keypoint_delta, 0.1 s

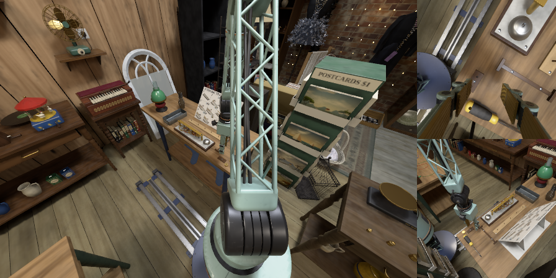R 103 721 649, 0 100 0, 33 0 94, 66. Base. Camera 1598, 0 70 71, 100 0 0

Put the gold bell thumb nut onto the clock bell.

R499500500501501501501501501 B459500500
